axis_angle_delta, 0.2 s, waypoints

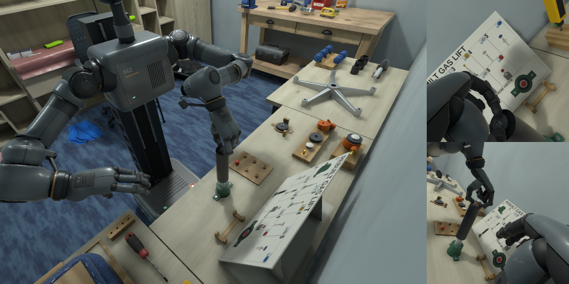R 507 -319 1041, 5 42 -91, 58 73 37, 96, tips 17 -13 122, 29 106 123, 6 107 125, -18 107 121. L 580 -21 1017, -1 1 -100, -99 16 1, 8, tips 17 -28 108, 25 -61 110, 6 -45 65, -13 -42 58. Base. Camera 925 -381 1525, -53 49 -69, 70 71 -4

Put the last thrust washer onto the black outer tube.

right position: 0.0 0.1 0.0; rotation: -0.37 0.57 -0.73 0.3
left position: 0.1 0.1 -0.1; gripper: 0.9; thumb: 0.0 0.1 0.0; index: 0.0 -0.1 0.0; middle: 0.0 0.1 0.1; ring: 0.0 0.1 0.1
base: 0.0 0.0 0.0
